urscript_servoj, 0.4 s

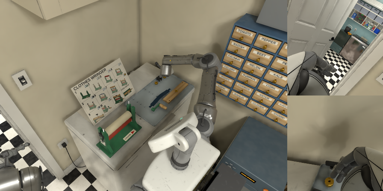R joints 96 84 -121 83 -119 55 -41, 650 -639 87, 49 -4 -87, -8 -100 0, 41, tips 14 22 134, 25 79 136, 7 80 135, -11 44 71. L joints 31 52 22 129 51 -93 98, 605 420 376, 62 -65 -44, -69 -72 7, 104, tips 9 10 133, 25 -112 135, 6 -113 135, -11 -113 131. Torso joints 679. Base. Camera -74 335 1124, 47 -49 -73, -71 -70 1
servoj([1.6838, 1.4709, -2.1084, 1.4439, -2.0715, 0.9623, -0.7120]) # right
rq_move(154) # right
set_thumb([0.014, 0.022, 0.134]) # right
set_index([0.025, 0.079, 0.136]) # right
set_middle([0.007, 0.080, 0.135]) # right
set_ring([-0.011, 0.044, 0.071]) # right
servoj([0.5349, 0.9003, 0.3837, 2.2506, 0.8977, -1.6310, 1.7162]) # left
rq_move(0) # left
set_thumb([0.009, 0.010, 0.133]) # left
set_index([0.025, -0.112, 0.135]) # left
set_middle([0.006, -0.113, 0.135]) # left
set_ring([-0.011, -0.113, 0.131]) # left
set_torso([0.679])
set_base([0.000, 0.000, 0.0000])

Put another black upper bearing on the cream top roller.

servoj([1.6283, 1.4117, -2.0974, 1.3768, -2.0724, 0.9211, -0.6836]) # right
rq_move(176) # right
set_thumb([0.014, 0.028, 0.133]) # right
set_index([0.025, 0.077, 0.135]) # right
set_middle([0.007, 0.078, 0.135]) # right
set_ring([-0.011, 0.044, 0.072]) # right
servoj([0.5354, 0.9001, 0.3827, 2.2496, 0.8970, -1.6305, 1.7160]) # left
set_base([0.000, 0.000, -0.0002])
